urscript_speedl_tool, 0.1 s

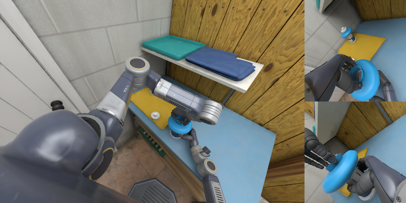R 168 577 324, -78 9 61, 62 -1 79, 53, tips 16 12 124, 21 80 125, 3 81 125, -12 85 122, -28 79 109. L 167 487 327, 0 100 0, 37 0 -93, 51, tips 15 -16 124, 21 -81 125, 4 -82 125, -13 -78 122, -27 -80 109. Base. Camera 649, 0 72 69, 100 0 0

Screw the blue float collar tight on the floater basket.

speedl(in_tool([-0.001, 0.002, -0.004, 0.00, 0.00, 0.00]), a=5) # right
rq_move(154) # right
set_thumb([0.000, 0.000, 0.000]) # right
set_index([0.000, 0.000, 0.000]) # right
set_middle([0.000, 0.000, 0.000]) # right
set_ring([0.000, 0.000, 0.000]) # right
set_little([-0.001, 0.009, -0.002]) # right
speedl(in_tool([0.002, 0.006, 0.004, -0.01, -0.01, 1.73]), a=5) # left
rq_move(159) # left
set_thumb([-0.003, 0.029, 0.020]) # left
set_index([0.002, -0.026, 0.004]) # left
set_middle([0.001, -0.011, 0.000]) # left
set_ring([0.000, 0.000, 0.000]) # left
set_little([0.000, 0.000, 0.000]) # left
set_base([0.000, 0.000, 0.00])
